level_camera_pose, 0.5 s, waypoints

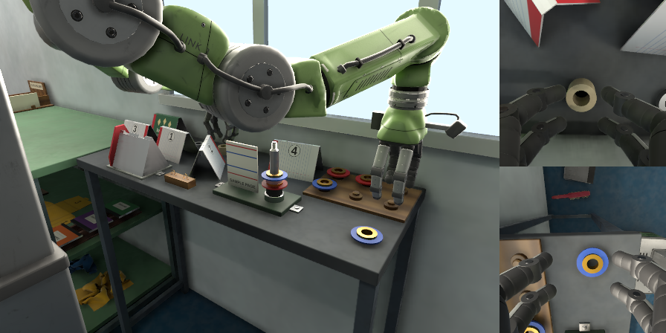R 258 278 557, 0 100 0, -60 0 -80, 59, tips 19 -37 147, 18 37 147, -18 37 147, -18 -37 147. L -100 333 1069, 0 100 0, -80 0 60, 34, tips 18 25 147, 18 -25 146, -18 -25 146, -18 25 146. Base. Camera 384, -1 38 92, 100 3 0
R565569389500600500440500420059t500500500i500500500m500500500r500500500 L475583517500600500420500560034t500500500i500500500m500500500r500500500 B500500500

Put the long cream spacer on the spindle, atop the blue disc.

Ri500501500m500501500r500499500 L476589517500600500420500560033t500499500i500501500m500501500r500499500
